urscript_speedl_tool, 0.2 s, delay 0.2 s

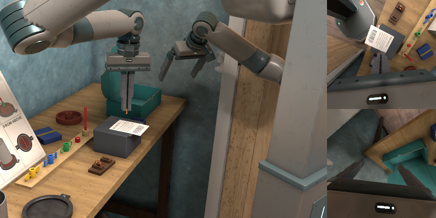R 81 425 1391, -26 83 50, -89 0 -46, 128. L -86 452 1122, 0 100 -1, -97 0 -26, 4. Base. Camera 575, 2 37 93, 100 -6 0

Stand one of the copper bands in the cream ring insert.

speedl(in_tool([0.000, 0.000, 0.000, 0.00, 0.00, 0.00]), a=5) # right
rq_move(0) # right
speedl(in_tool([-0.116, -0.041, 0.054, -0.01, -0.03, 0.71]), a=5) # left
rq_move(246) # left
set_base([0.000, 0.000, 0.00])
